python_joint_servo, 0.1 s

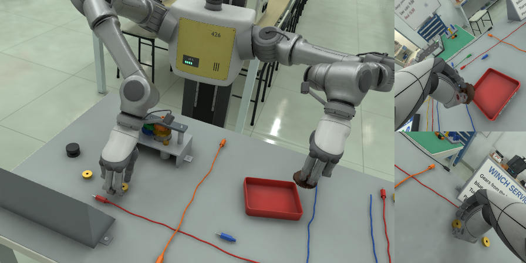R joints 114 33 -118 89 77 -49 95, 772 -26 23, 0 0 -100, 99 -10 0, 27, tips 15 30 133, 26 74 135, 6 73 134, -11 43 70. L joints 67 83 -49 108 78 -70 38, 673 403 128, 0 0 -100, -100 10 0, 9, tips 16 -37 134, 26 -63 136, 7 -61 135, -11 -46 63. Torso joints 493. Camera 1286 244 648, -78 -15 -61, -27 96 11
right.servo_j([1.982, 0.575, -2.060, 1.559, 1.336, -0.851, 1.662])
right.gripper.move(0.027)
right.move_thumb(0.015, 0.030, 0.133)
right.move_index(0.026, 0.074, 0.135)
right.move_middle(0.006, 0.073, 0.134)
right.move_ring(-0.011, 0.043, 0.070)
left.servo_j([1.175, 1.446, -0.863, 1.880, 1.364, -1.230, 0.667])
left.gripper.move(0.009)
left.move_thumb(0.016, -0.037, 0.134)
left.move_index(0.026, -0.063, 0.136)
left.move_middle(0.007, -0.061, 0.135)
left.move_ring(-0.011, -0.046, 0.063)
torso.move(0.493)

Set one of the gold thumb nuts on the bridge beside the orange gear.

right.servo_j([1.972, 0.572, -2.063, 1.562, 1.318, -0.846, 1.678])
right.gripper.move(0.026)
right.move_thumb(0.015, 0.031, 0.133)
right.move_ring(-0.011, 0.043, 0.071)
left.gripper.move(0.000)
left.move_thumb(0.018, -0.044, 0.132)
left.move_index(0.025, -0.058, 0.134)
left.move_middle(0.007, -0.058, 0.134)
